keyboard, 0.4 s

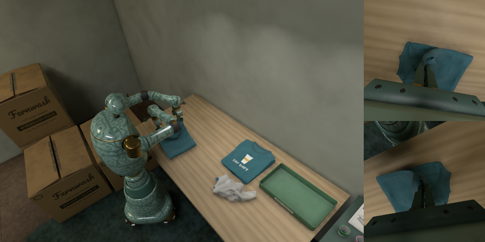R -381 1262 1323, -1 100 -1, -47 0 88, 4. L -211 1263 1412, -1 100 0, 47 1 -88, 5. Base. Camera 1428, -10 67 74, 99 14 0

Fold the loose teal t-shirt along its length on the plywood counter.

R> a18 f43 w32 e1 L> a16 f43 w29 e1
